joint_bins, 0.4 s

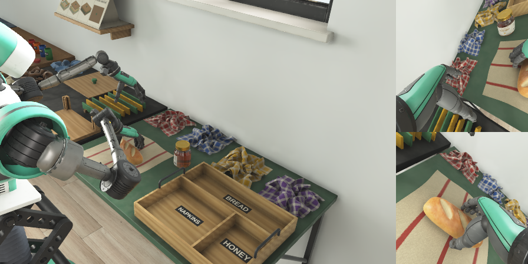R joints 53 17 -68 99 14 -87 67, 502 29 29, 0 -1 -100, 100 0 0, 83, tips 15 -2 124, 21 96 125, 4 96 125, -13 96 121, -27 94 107. L joints 61 32 -34 79 61 -77 -16, 633 186 154, 0 0 -100, -77 64 0, 96, tips 15 12 123, 21 -106 124, 4 -106 125, -13 -107 122, -28 -104 102. Torso joints 237. Base. Camera -212 -1034 888, 62 58 -52, 70 -71 5

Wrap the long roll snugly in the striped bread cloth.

138 127 140 141 139 108 119 222 128 128 128 128 128 128 128 128 128 128 128 128 128 128 128 128 128 128 128 128 128 128 255 128 128 128 128 128 128 128 128 128 128 128 128 128 128 128 128 128 128 128
